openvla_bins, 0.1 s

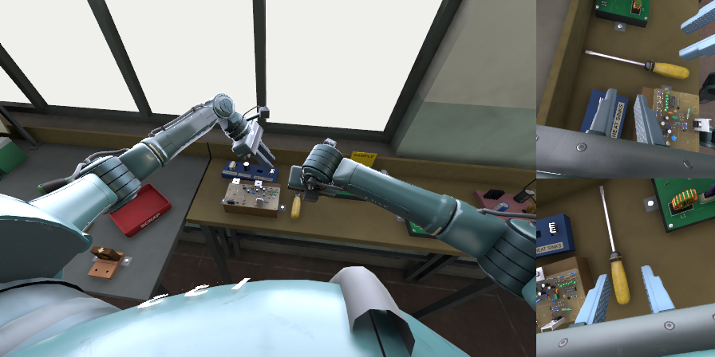R 106 36 633, 2 30 95, 98 18 -8, 40. L 4 -49 691, 60 60 52, -18 74 -65, 24. Base. Head 19 48. Camera 1380, 0 -67 -75

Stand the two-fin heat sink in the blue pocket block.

136 128 115 128 128 128 93 124 140 116 127 126 126 39 128 128 128 128 128
